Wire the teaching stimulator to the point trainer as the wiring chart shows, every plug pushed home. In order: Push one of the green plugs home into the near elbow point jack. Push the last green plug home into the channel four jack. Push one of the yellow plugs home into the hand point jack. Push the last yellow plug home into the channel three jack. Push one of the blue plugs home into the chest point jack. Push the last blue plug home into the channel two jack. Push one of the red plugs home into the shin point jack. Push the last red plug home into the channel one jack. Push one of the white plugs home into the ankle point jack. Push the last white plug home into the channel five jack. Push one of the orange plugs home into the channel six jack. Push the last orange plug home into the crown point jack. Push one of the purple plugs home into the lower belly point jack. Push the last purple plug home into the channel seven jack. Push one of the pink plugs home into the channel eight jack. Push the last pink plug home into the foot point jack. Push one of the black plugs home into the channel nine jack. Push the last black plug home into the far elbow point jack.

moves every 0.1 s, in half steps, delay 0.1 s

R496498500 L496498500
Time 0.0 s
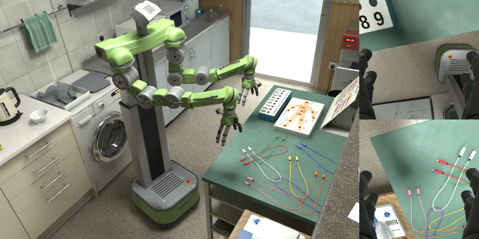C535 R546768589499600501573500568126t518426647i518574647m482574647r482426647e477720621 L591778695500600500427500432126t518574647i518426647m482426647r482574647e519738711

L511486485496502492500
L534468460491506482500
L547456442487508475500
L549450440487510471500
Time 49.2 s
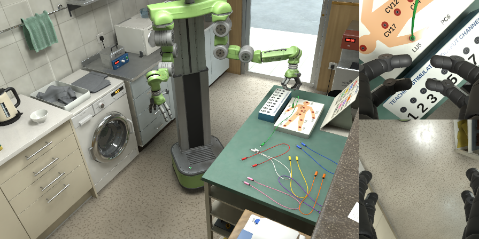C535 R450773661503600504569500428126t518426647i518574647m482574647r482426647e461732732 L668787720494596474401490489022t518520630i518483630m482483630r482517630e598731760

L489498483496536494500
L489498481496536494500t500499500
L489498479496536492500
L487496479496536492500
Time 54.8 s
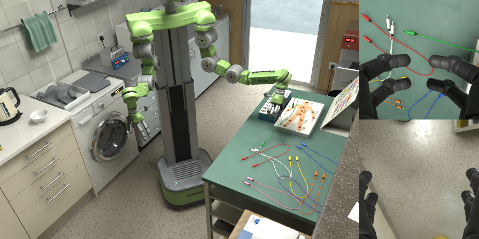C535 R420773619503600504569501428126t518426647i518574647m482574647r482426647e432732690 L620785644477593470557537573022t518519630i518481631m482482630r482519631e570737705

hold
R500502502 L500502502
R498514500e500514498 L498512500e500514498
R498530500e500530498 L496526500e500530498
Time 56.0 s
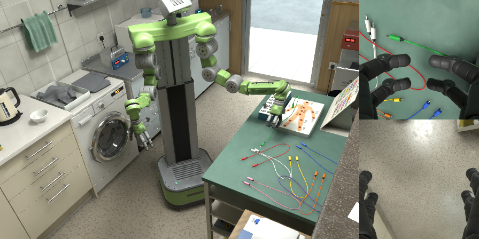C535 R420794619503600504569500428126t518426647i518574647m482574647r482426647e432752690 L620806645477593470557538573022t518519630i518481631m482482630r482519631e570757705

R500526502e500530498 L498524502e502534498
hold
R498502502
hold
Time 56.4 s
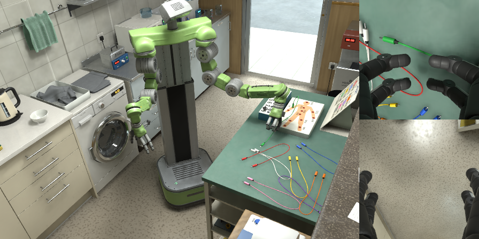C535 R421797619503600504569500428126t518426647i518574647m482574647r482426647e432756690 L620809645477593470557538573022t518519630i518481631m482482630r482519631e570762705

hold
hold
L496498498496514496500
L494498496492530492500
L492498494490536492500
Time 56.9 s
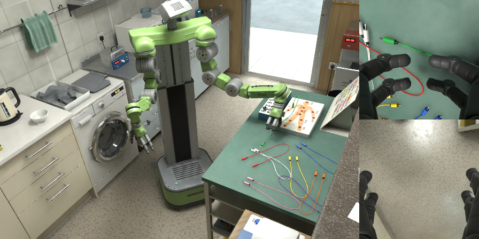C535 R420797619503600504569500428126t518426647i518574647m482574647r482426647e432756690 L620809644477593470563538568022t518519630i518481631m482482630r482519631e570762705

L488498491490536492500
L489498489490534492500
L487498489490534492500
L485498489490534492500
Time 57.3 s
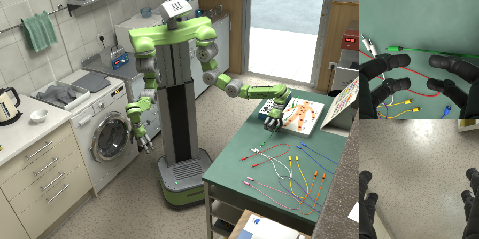C535 R420797619503600504569500428126t518426647i518574647m482574647r482426647e432756690 L617809642475592470581537545022t518519630i518481631m482482630r482519631e570763704

L485498487488534491500
L485498487488534491500
L483500487488534491500
L481498487489534489500
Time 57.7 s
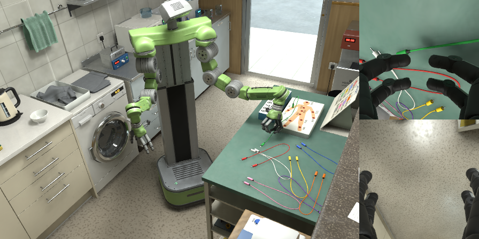C535 R420797619503600504569500428126t518426647i518574647m482574647r482426647e432756690 L614809639472591469592534519022t518519630i518481631m482482630r482519631e569764703

L481498487489534489500
L481500487490534492500
L483500487488534491500
L483500489488534491500
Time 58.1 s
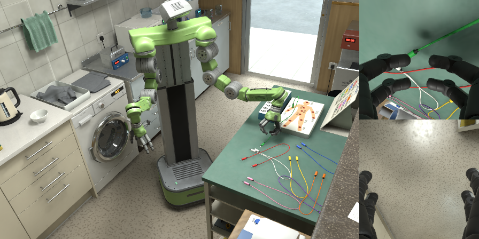C535 R420797619503600504569500428126t518426647i518574647m482574647r482426647e432756690 L610809636471591469596528491022t518519630i518481631m482482630r482519631e568765702

L483498489488534491500
L485498489488532491500
L484500491488532491500
L484500493486534491500
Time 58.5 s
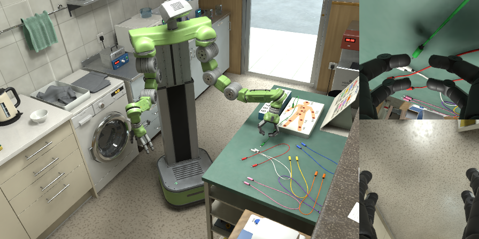C535 R420797619503600504569500428126t518426647i518574647m482574647r482426647e432756690 L607810633469590469591520465022t518519630i518481631m482482630r482519631e567766701

L486498495487534489500
L488498497489532489500
L488498499488532491500
L490498500486534491500
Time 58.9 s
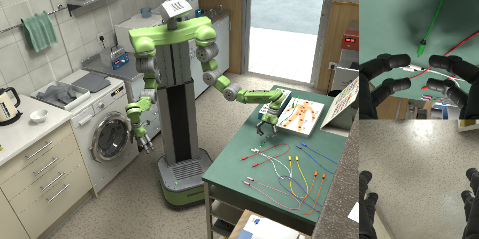C535 R420797619503600504569500428126t518426647i518574647m482574647r482426647e432756690 L604810632467589469578507438022t518519630i518481631m482482630r482519631e566768701

L492500502486532491500
L496500502492518496500
L498498502
hold
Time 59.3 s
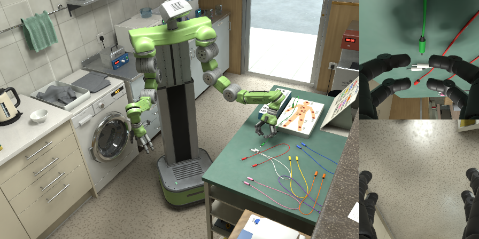C535 R420797619503600504569500428126t518426647i518574647m482574647r482426647e432756690 L603810632466588468568500427022t518519630i518481631m482482630r482519631e566768701

L498498502500500500500
L498500500498500500500
L494518492490498509500
L489536485483496517500
L491540488479496519500
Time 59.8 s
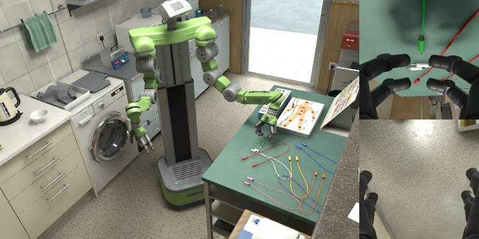C535 R420798619503600504569500428126t518426647i518574647m482574647r482426647e432756690 L602813630461585464569500427022t518519630i518481631m482481630r482519631e567770702

L494536492479496519500
L496532496481496519500
L498526500483496515500
L498516502490496507500e504514506
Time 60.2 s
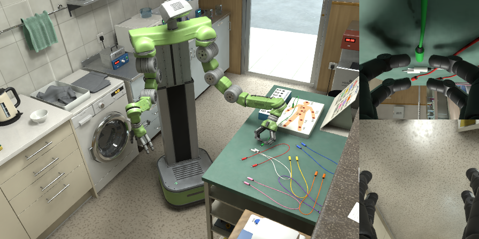C535 R421797619503600504569500428126t518426647i518574647m482574647r482426647e432756690 L600820628451572451571500429022t518519630i518481631m482481630r482519631e569773704

L498504502496498502500
L498502502
Li500499501
Lt500497500i500502501m500503500r500497500
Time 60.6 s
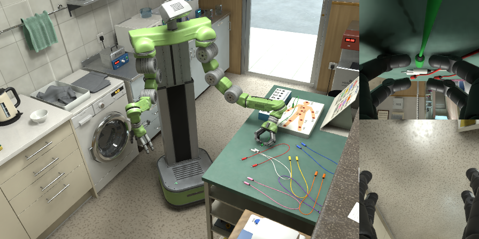C535 R420798619503600504569500428126t518426647i518574647m482574647r482426647e432757690 L600821628450570448571499430021t518519630i518481630m482481630r482519631e569774704

Lt500495500i500504501m500505500r500495500
hold
Lt500496500i500504500m500505500r500495500
Li500505500m500505500r500495500
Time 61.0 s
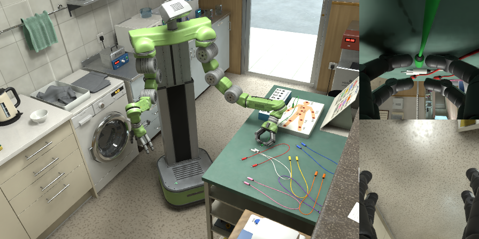C535 R420798619503600504569500428126t518426647i518574647m482574647r482426647e432757690 L600821628450570448571499430013t518514630i518485630m482486631r482514631e569774704

Lt500497500m500505500r500495500
Lt500497500i500504501m500505500r500495500
Lt500502501i500499501m500505500r500495500
Lm500505500r500495500
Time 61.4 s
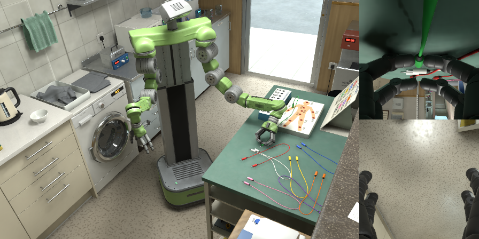C535 R420797619503600504569500428126t518426647i518574647m482574647r482426647e432757690 L601821628450570448571499430009t518512631i518487630m482492631r482508631e569774704

Lt500498499i500503499m500503498r500497498
Lt500493496i500509495m500507494r500492494
Lt500490494i500514492m500512490r500488490
L496500502t500491494i500514492m500512491r500487491
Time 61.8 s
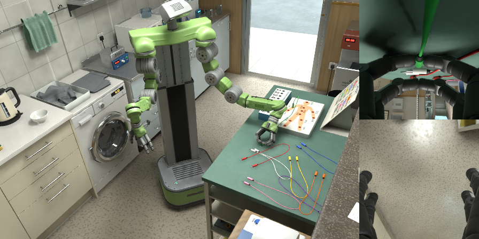C535 R420798619503600504569500428126t518426647i518574647m482574647r482426647e432757690 L601821628450570448571499430007t518511629i518488629m482494629r482506629e569774704

L496494502t500490495i500515492m500513492
L498484502
L498474500t500494497i500511495m500508496r500492496
L498466502t500496498i500508496m500504498r500495498
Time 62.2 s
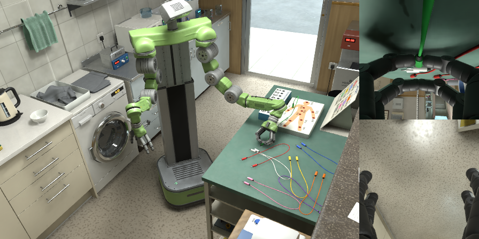C535 R421797619503600504569500428126t518426647i518574647m482574647r482426647e432757690 L600818628450570449571499430006t518511630i518488630m482495628r482506629e568773704

L498458502
L500454502
L498468502m500505498
hold
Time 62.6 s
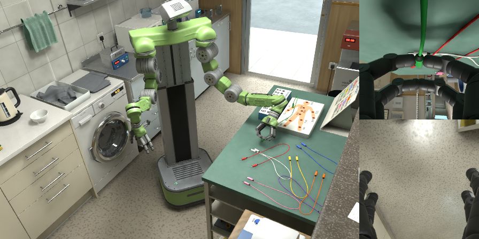C535 R420797619503600504569500428126t518426647i518574647m482574647r482426647e432757690 L600810628450570448572499430007t518511630i518488630m482494629r482506629e568772704

hold
hold
hold
hold
L503492510514500497500
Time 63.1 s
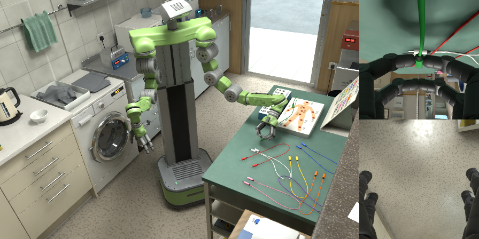C535 R421797619503600504569500428126t518426647i518574647m482574647r482426647e432757690 L600810628450570449571499430007t518511630i518488630m482494629r482506630e568772704

L509484520526498491500
L516480533531496490500m500506497
L522482549533496488500t500495497i500510495m500507496r500493496
L529482566535496488500t500494496i500511493m500509495r500491494
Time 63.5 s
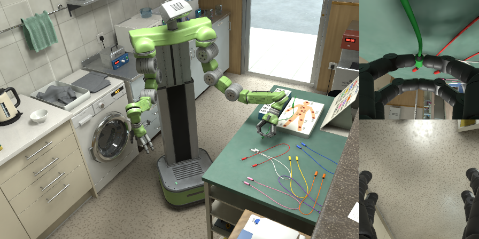C535 R420798619503600504569500428126t518426647i518574647m482574647r482426647e432757690 L603808634456581462573508432006t518511630i518488630m482494629r482506630e569767703

L534480578535496488500t500493496i500513493m500510494r500490494
L538480584533496486500t501492495i500514491m500511493r500488492
L542480588531496486500t501491494i500516490m500512492r500487491
L541482592529496487500
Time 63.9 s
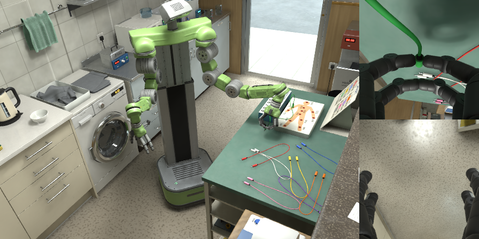C535 R420797619503600504569500428126t518426647i518574647m482574647r482426647e432757690 L612804651466592481577516438006t518511630i518489630m482495629r482506629e570760705

L539484592529496487500
L541484592527496487500i500515491r500487492
L541484592525496487500
L541486594525496485500
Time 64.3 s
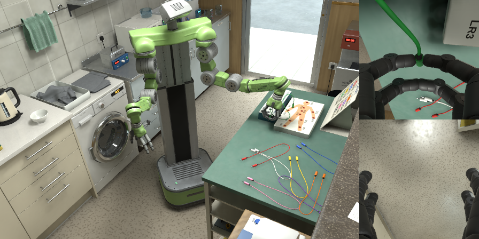C535 R420797619503600504569500428126t518426647i518574647m482574647r482426647e432757690 L622801671476597499581520445006t519511630i518489630m482495629r482505629e570752709

L541488594525496485500
L541488594525496485500
L541488594525494485500
L541490594525494483500
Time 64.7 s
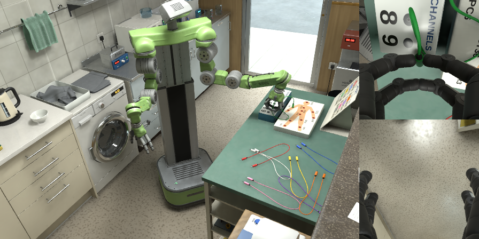C535 R420797619503600504569500428126t518426647i518574647m482574647r482426647e432757690 L631798692486598515585520451006t519511630i518489630m482495629r482505629e571751714

L541492592525496483500
L541492592525496481500
L541494592527496479500
L540496590527496479500t499490494i500516491m500513492r500486492
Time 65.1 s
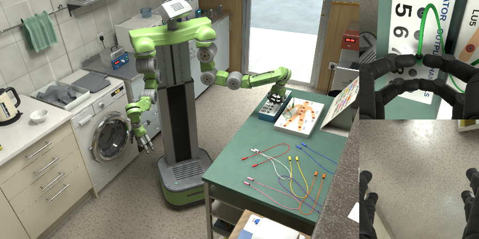C535 R421797619503600504569500428126t518426647i518574647m482574647r482426647e432757690 L642797712498595532589516458006t519511630i518489630m482495629r482505629e573759717

L538500586527494477500
L532502576529494475500
L527506561529496473500
L520512547527498473500
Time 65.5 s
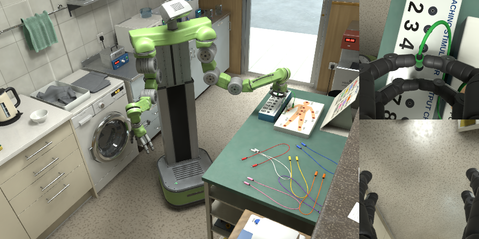C535 R421797619503600503569500428126t518426647i518574647m482574647r482426647e432757690 L650797730511585551593509465006t518511630i518489631m482494629r482505630e573771718

L512514533523498477500
L505508516515498485500
hold
L498500502t500492496i500512494m500510495r500490495
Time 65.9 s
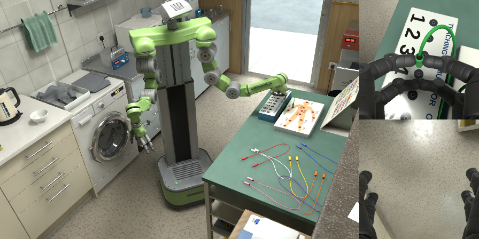C535 R421797619503600504569500428126t518426647i518574647m482574647r482426647e432757690 L653799736521576562595501468006t518511630i518489631m482494629r482505630e570775719

Lt500495497i500508496m500506497r500494497
hold
Li500509496
Li500508496m500506497
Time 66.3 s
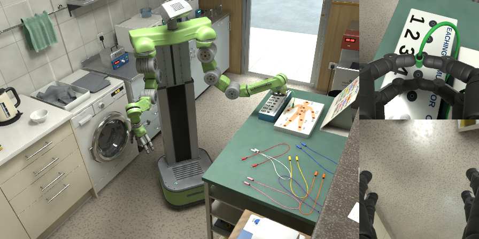C535 R421797619503600504569500428126t518426647i518574647m482574647r482426647e432757690 L653799736521576562595501467006t518511631i518489631m482494630r482505630e570775719

L496504496t501496498i500507497m500505498r500495497
L495510490i500506497m500504498r500496498
L493516490r500497498
L494520494500502498500t500497498i500505497m500503498
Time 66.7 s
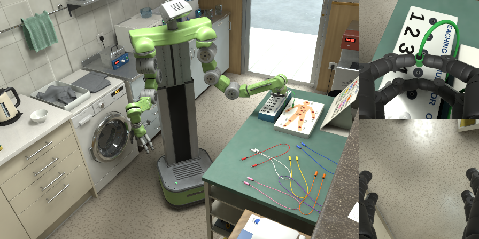C535 R421797619503600504569500428126t518426647i518574647m482574647r482426647e432757690 L653802734521576562595500467006t519511631i518489631m482494630r482506630e569776718

L496514498i500505498m500503499
L496504500
hold
hold
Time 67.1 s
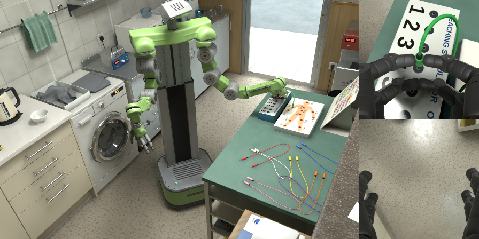C535 R421797619503600504569500428126t518426647i518574647m482574647r482426647e432757690 L652804733522575562594500466007t519511631i518488631m482494630r482506630e568777718

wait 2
L496498500
L496500498
hold
L498498500
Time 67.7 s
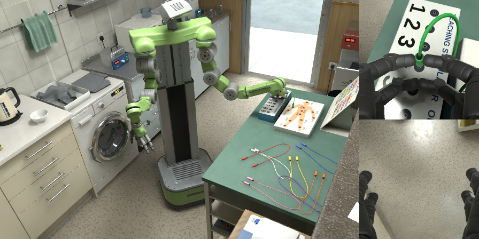C535 R421797619503600504569500428126t518426647i518574647m482574647r482426647e432757690 L652804733522575562594500466007t519511631i518488631m482494630r482506630e567777718

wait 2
L496500502
L496502502
L496506502
L498510502498500500500
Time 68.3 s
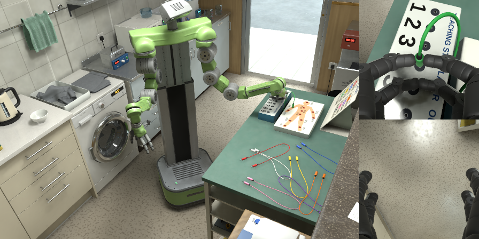C535 R421797619503600504569500428126t518426647i518574647m482574647r482426647e432757690 L651805733522575562594500466007t519511631i518488631m482494630r482506630e567777718

L498506500492498504500
L498500498484498507500
L498500496480500507500
L500500498482500507500
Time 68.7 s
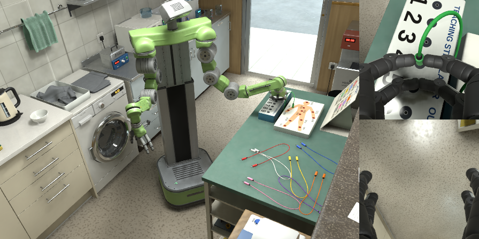C535 R420797619503600504569500428126t518426647i518574647m482574647r482426647e432757690 L651806732519582554594500467007t519511630i518488631m482494630r482506630e569776719

L500500498488500503500
hold
hold
L498498502
